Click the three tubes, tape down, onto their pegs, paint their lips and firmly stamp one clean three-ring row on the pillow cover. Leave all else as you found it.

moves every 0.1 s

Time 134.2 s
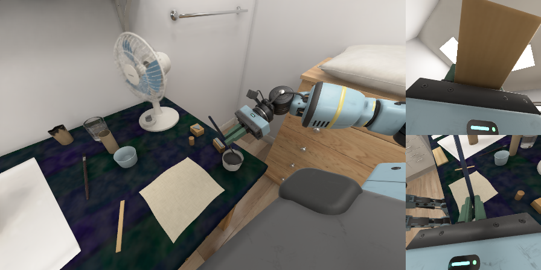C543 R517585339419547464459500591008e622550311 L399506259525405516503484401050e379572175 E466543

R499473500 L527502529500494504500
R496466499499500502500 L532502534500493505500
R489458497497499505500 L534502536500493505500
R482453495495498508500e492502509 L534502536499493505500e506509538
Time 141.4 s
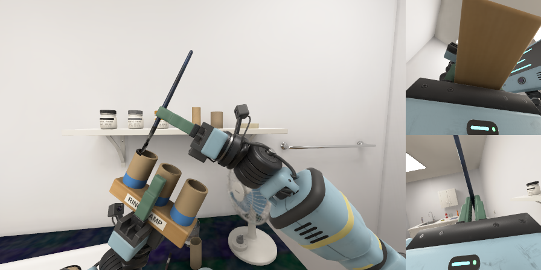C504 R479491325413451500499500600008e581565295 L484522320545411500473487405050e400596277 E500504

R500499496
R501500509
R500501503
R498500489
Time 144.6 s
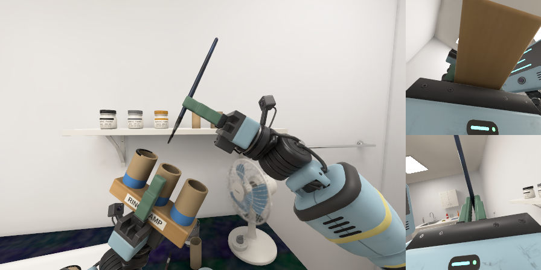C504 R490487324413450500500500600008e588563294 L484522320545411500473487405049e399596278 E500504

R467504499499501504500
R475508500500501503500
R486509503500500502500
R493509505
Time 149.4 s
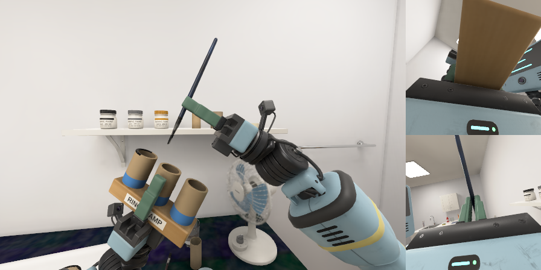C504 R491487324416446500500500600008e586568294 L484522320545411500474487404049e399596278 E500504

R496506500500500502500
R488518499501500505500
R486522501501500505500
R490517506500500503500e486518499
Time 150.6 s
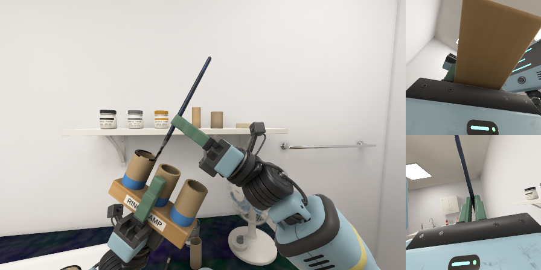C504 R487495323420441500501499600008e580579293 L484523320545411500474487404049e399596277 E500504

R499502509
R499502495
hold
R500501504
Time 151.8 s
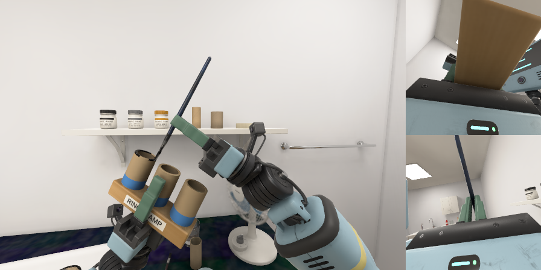C504 R486496323420441500501499600008e580579293 L484523320545411500474487404049e400596277 E500504

R498501509
R497501495
hold
R498501504
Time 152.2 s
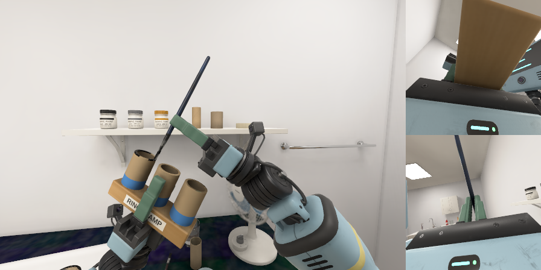C504 R486495323419441500501499600008e580579293 L484522320545411500474487404049e400596277 E500504

hold
R499502495
R502498488
R505493496
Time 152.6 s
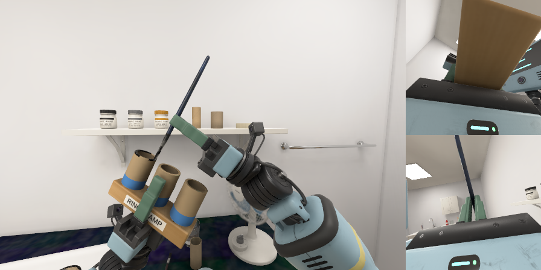C504 R486495323419441500500500600008e580579293 L484522320545411500474487404049e400596277 E500504

R501481506
R490466507
R485466501
R491481499
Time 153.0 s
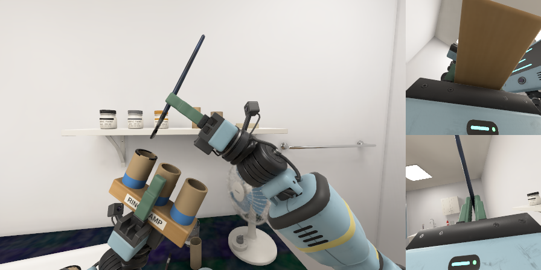C504 R483484324419441499499500600008e577568296 L484522320545411500474487404049e400596278 E500504

hold
hold
hold
R491512499500500501500
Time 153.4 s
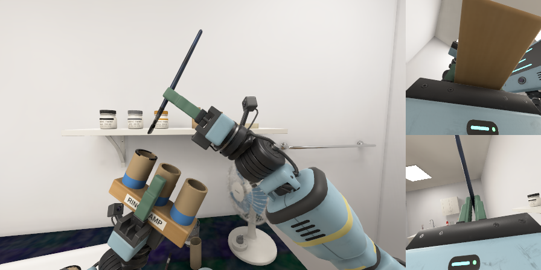C504 R483483325419441500500500600008e576567296 L484522320545411500474487404049e399596277 E500504

R485523499
R486522503
R493513505
R497506495
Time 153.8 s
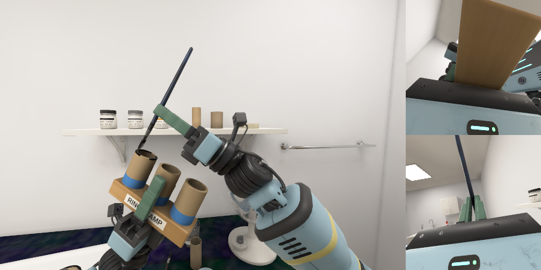C504 R478491325420440500500500600008e572574296 L484522320545411500474487404049e400596277 E500504

R499502487
R500501498
R500501513
R499501504
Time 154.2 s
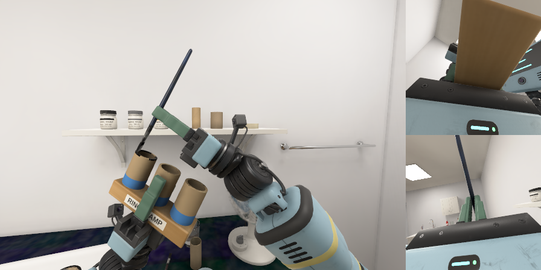C504 R478491325420440500500500600008e571575296 L484522320545411500473486405050e400596278 E500504

R499500489
R500500495
R500500511
R500501504
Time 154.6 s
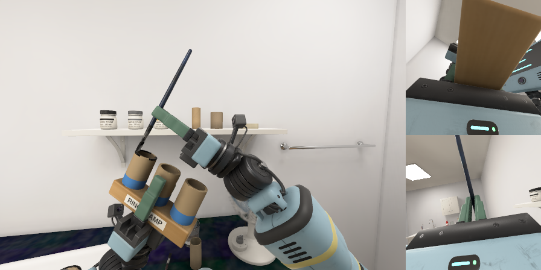C504 R477491325420441500500500600008e571575296 L484522320545411500473486405050e399596278 E500504

R500501489
R500500495
R500501511
R499501504
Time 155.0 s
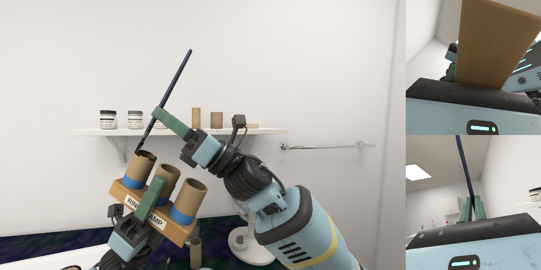C504 R477491325420440500500500600008e571575296 L484522320545411500473486405050e400596278 E500504

R499501489
R500500495
R501501510
R500501504
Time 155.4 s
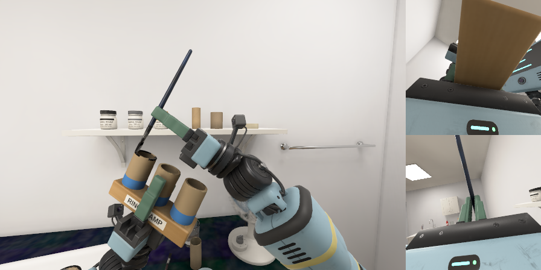C504 R477491325420440500500500600008e571575296 L484522320545411500473486405050e400596278 E500504

R499501490
R500500496
R500501510
R501502504
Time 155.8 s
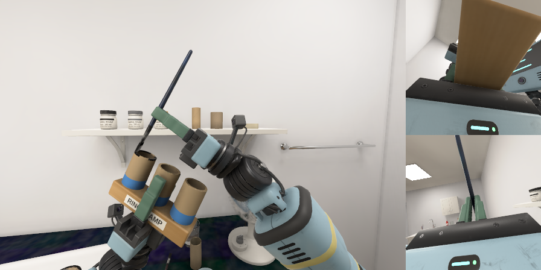C504 R477492325420440500500500600008e571575296 L484522320545411500473486405050e400596278 E500504

R501502489
R501501495
R501501510
R500502504
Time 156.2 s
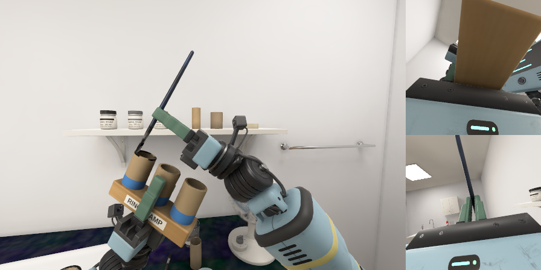C504 R478492325420440500500500600008e571576296 L484522320545411500473486405050e400596278 E500504

R500500489
R502493490
R507486500
R521487501
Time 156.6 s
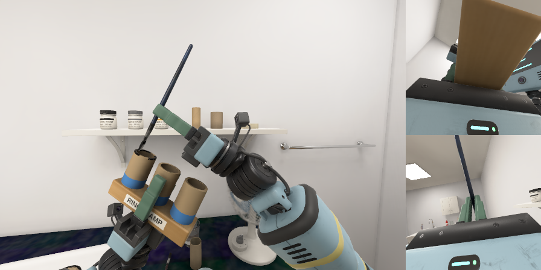C504 R479490323419441500500500600008e573574296 L484522320545411500474487404050e399596278 E500504

R535494496e531497495
R540500492e535504492
R533504492e528508491
R517504495e515506494
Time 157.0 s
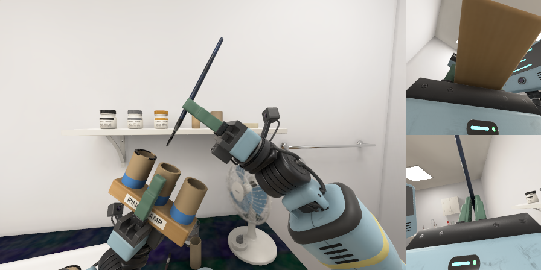C504 R494489321419441500500500600008e586574293 L484522320546411500474486404049e399596278 E500504

R505501498e505502498
Re500501500
hold
R499501500500500501500
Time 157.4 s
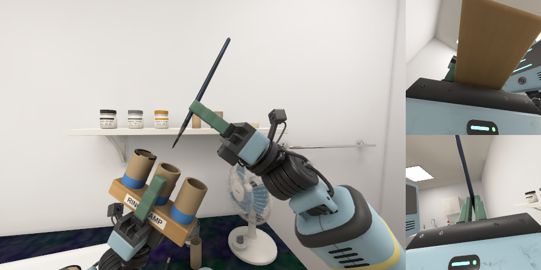C504 R495489320420441500500500600008e588575292 L484522320545411500474487404049e399596278 E500504

R491511500
R484521501500500502500
R485520504
R492513505
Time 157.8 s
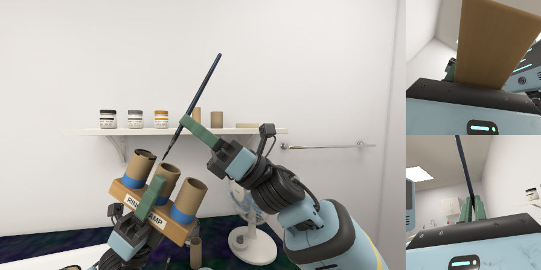C504 R490496321421439500500500600008e582582292 L484522320545411500474487404049e400596278 E500504

R497505495
R500502486
R500501497
R499501513
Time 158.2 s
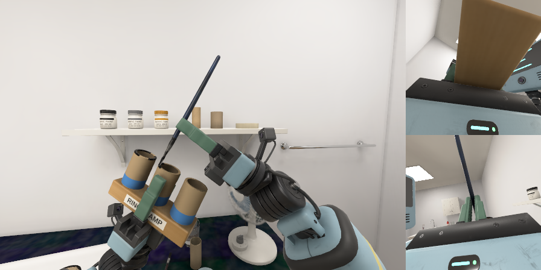C504 R490497319421439500500500600008e582583292 L484522320545411500474487404049e399596278 E500504

R499501505
R500501489
R500500495
R500500510
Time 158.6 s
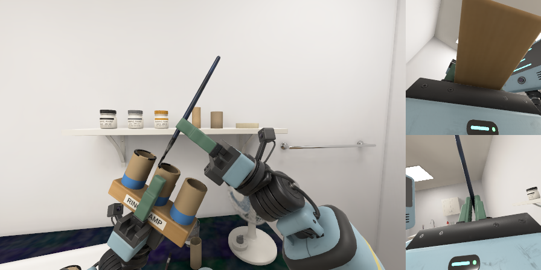C504 R490497319421439500500500600008e582583292 L484522320545411500474487404049e399596278 E500504

R499501504
R499501489
R500500495
R500501510
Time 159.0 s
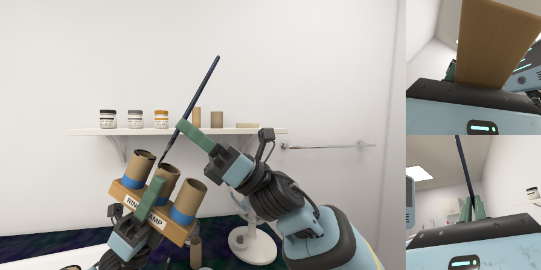C504 R489497319421439500500500600008e582583292 L484522320545411500474487404049e399596278 E500504

R500501504
R500501489
R500500495
R500500510
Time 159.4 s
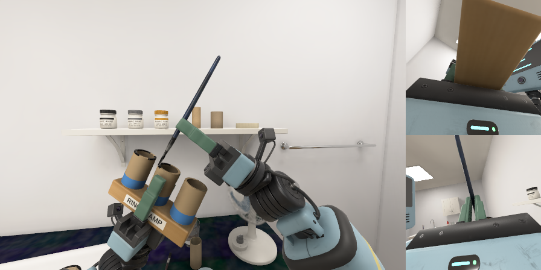C504 R490497319421439500500500600008e582583292 L484522320545411500474487404049e399596278 E500504

R499501505
R499501490
R500500495
R500501510
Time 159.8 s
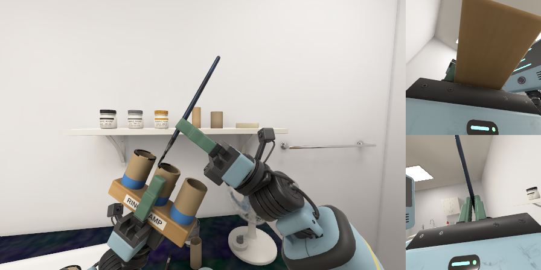C504 R489497319421439500500500600008e582583292 L484522320545411500474487404049e399596278 E500504

R501502504
R501502489
R502501495 L501498499
R501501510
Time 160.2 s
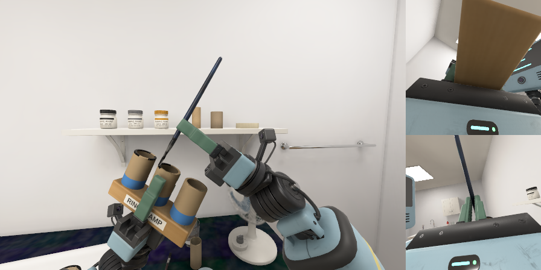C504 R490497319421439500500500600008e582584291 L484522320545411500474487404049e399596278 E500504

R500501504
R499500488500501500500
R502494490
R506489502
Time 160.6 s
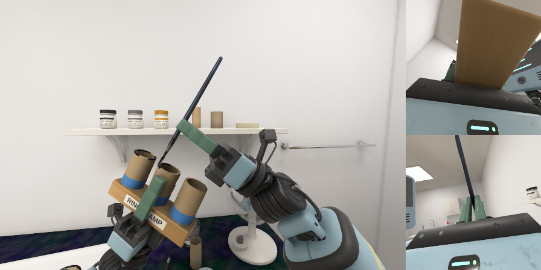C504 R490497319421439500501500600008e583583291 L484522320545411500474487404049e399596278 E500504

R518488507
R528491504
R531495500
R525500498
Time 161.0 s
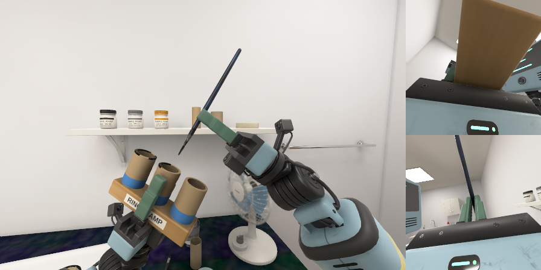C504 R500493320421439500500500600008e589581290 L484522320545411500474487404049e399596278 E500504

R514502499
hold
hold
hold
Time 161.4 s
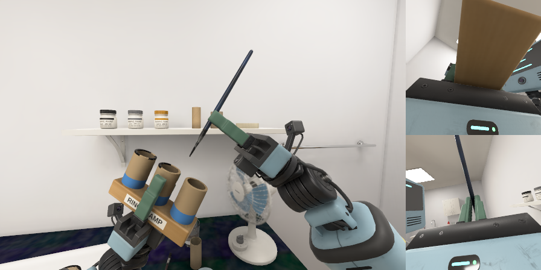C504 R504494320421439500500500600008e592582289 L484522320545411500474487404049e400596278 E500504

R491512501500500498500e500502499
R482522502500500497500
R484521504500500498500
R491513505
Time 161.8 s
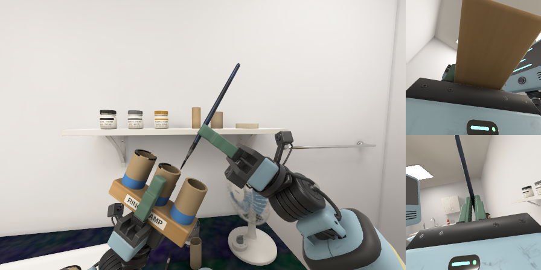C504 R498500321419441500500500600008e590585289 L484522320545411500474487404049e400596278 E500504

R497506496500500499500
R499502487
R499502496
R499502511
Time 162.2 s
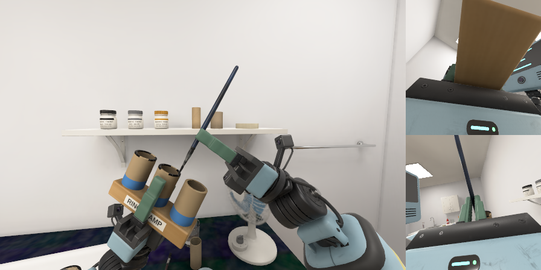C504 R498502319419441500501500600008e590586288 L484523320546411500474487405050e399596278 E500504

R499502504
R499501490
R499501496
R499501510
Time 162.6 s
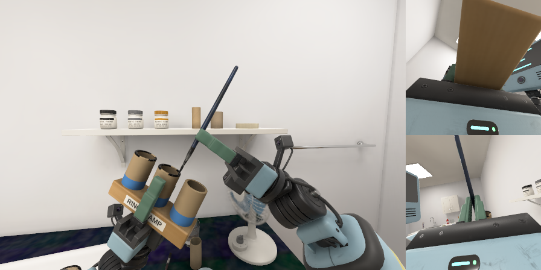C504 R498502320419441500501500600008e590586288 L484523320546411500474487404050e399596278 E500504

R499502504
R499502490
R500501496
R499501509
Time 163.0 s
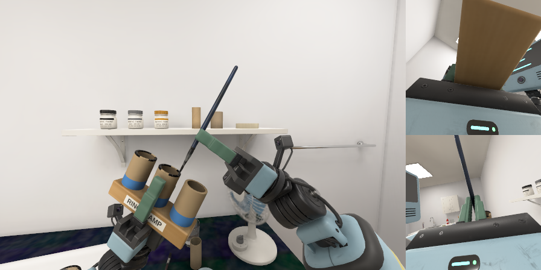C504 R498502320419441500501500600008e590586288 L484523320546411500474487404050e399596278 E500504

R499502504
R499502490
R500501496
R499501510
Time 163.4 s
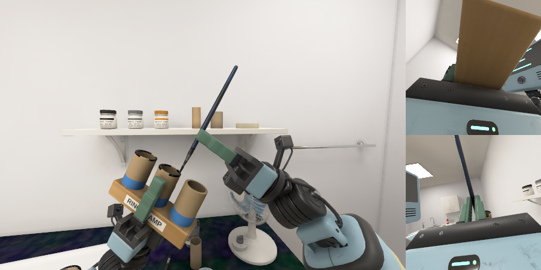C504 R498502320419441500501500600008e590586288 L484523320546411500474487404050e399596278 E500504

R499502504
R499502490
R500501495
R499501509
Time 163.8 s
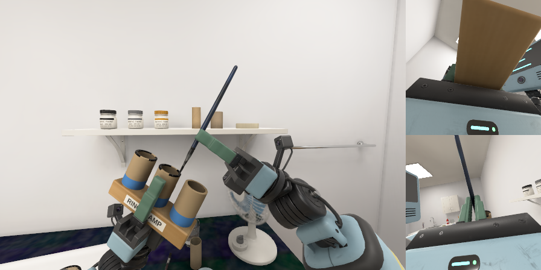C504 R498502320419441500501500600008e590586288 L484523320546411500474487405050e399596278 E500504

R498501504
R497501491
R498500496
R498501509
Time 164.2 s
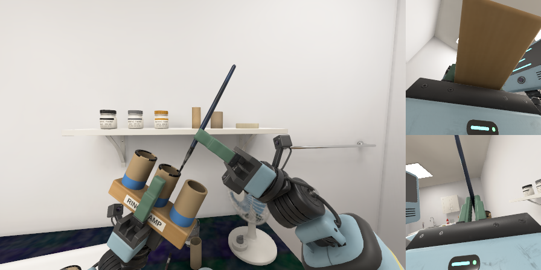C504 R497502320419441500501500600008e589586288 L484523320546411500474487404049e399596278 E500504

R499501503
R500501489
R504496490
R509491501
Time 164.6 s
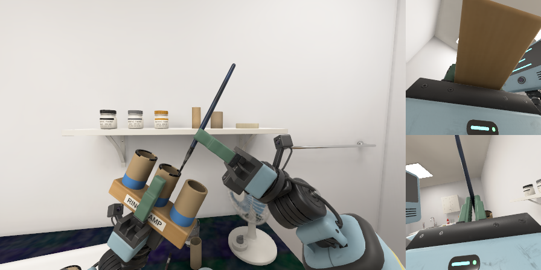C504 R497501319419441500500500600008e590586288 L484522320546411500474487404049e399596278 E500504

R521486499
R529485489
R522489488
hold
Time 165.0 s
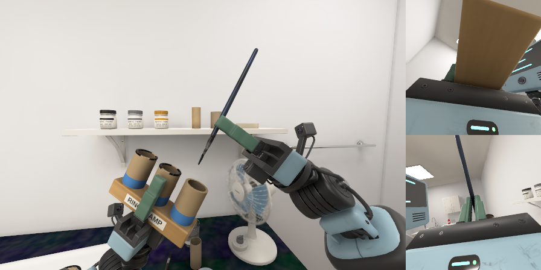C504 R507496316419442500500500600008e598582286 L484522320546411500474487404049e399596278 E500504

hold
hold
R492512500500500502500
R486522500500500504500
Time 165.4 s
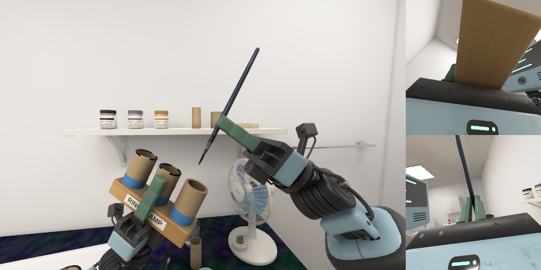C504 R506498316419441500500500600008e596584286 L484522320545411500474487404049e399596278 E500504

R486521504
R492512505
R497506495
R500502486
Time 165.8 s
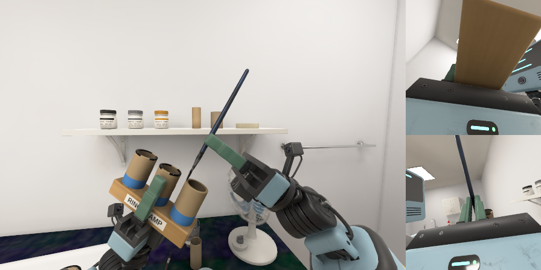C504 R502504317421438500500500600008e591591285 L484522320546411500473487405050e399596277 E500504

R500501497
R499501513
R499501505
R500501489
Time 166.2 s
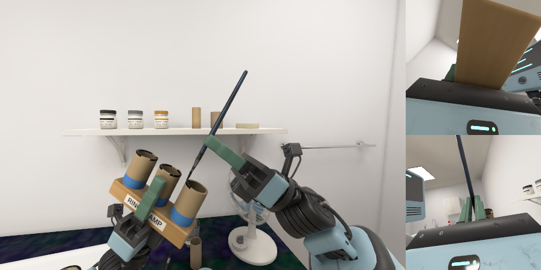C504 R502504317421439500500500600008e591591285 L484523320546411500474486404050e399596277 E500504

R500500495
R500500511e496498503
R499501505e500499501
R500501489e506500497
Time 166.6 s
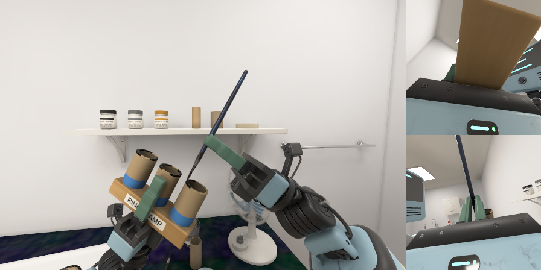C504 R502504317421439500500500600008e591591285 L484522320546411500474486404049e399596277 E500504

R500500495e502500499
R500500510e495499503
R499501505e499500501
R500501490e505501497
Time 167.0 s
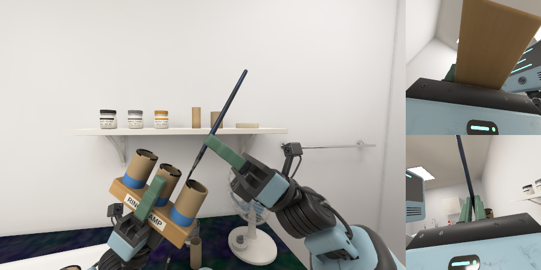C504 R502504317421439500500500600008e592591285 L484522320546411500474486404049e399596277 E500504

R500500495e502500499
R500500510e495499503
R499501504e499500501
R500501490e505501497
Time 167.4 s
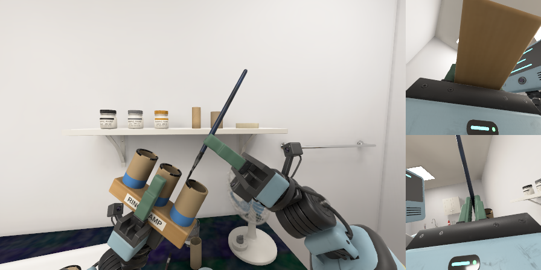C504 R502504317421439500500500600008e592590285 L484522320546411500474487404049e400595277 E500504

R500500495e501501499
R500501510e495500502
R500502504e499500500
R501502489e507502496
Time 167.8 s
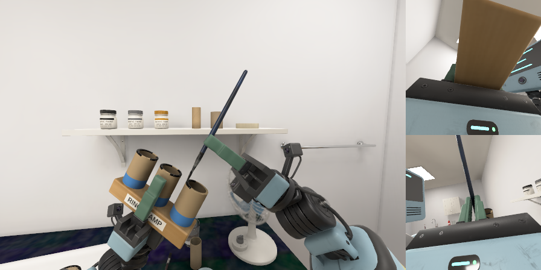C504 R502504317421439500500500600008e591591285 L484522320546411500474486404049e399596277 E500504

R502501495e503501498
R501501510e496500502
R500501504e499500501
R500500488e508500497
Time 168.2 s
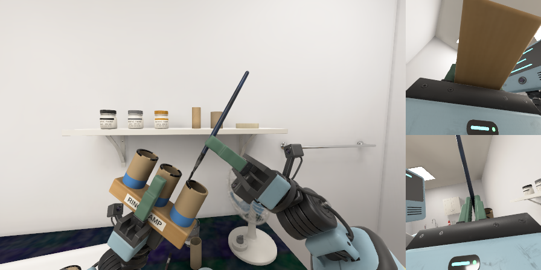C504 R502504317421439500500500600008e592591285 L484522320546411500474486404049e399596277 E500504

R502494489e506494500
R505488502e503490503
R516488508e508491500
R527490503e516495495
